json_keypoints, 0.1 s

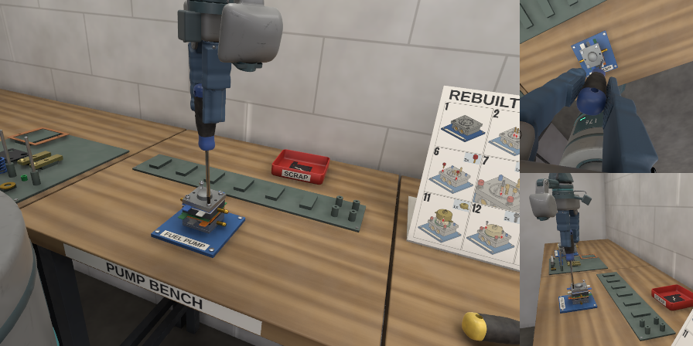R 385 -183 228, 0 1 -100, -63 -77 -1, 31. Base. Camera -52 -417 372, 85 30 -43, 36 -93 7
{"arm": {"points": [385.8, -183.8, 348.5, 401.6, -163.0, 228.6, 369.3, -202.5, 228.3]}, "base": [0.0, 0.0, 0.000]}

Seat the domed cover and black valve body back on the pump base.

{"arm": {"points": [386.3, -185.5, 347.2, 393.0, -177.1, 227.3, 380.3, -192.5, 227.1]}, "base": [0.0, 0.1, 0.000]}
